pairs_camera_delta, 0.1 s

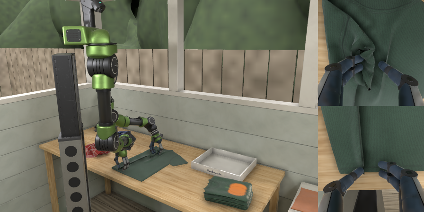R -251 410 1766, -1 96 27, 80 17 -58, 32, tips 0 -25 145, 12 24 147, -12 24 147. L -20 353 2008, 0 96 26, 80 16 -58, 33, tips 0 25 146, 12 -24 147, -12 -25 147. Base. Camera 1659, -2 -97 -25

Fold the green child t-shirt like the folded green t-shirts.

R: position x=+5 y=+1 z=-4 rotation rx=-1.4 ry=+0.5 rz=-1.6 thumb thumb_x=+0 thumb_y=-1 thumb_z=+0 index index_x=+0 index_y=+0 index_z=+0 middle middle_x=+0 middle_y=+0 middle_z=+0 | L: position x=+17 y=+4 z=-12 rotation rx=-1.2 ry=+0.4 rz=-1.3 grip=-1 thumb thumb_x=+0 thumb_y=+0 thumb_z=+0 index index_x=+0 index_y=+0 index_z=+0 middle middle_x=+0 middle_y=+1 middle_z=-1 | base forward=+0 left=+0 turn_left=+0.0
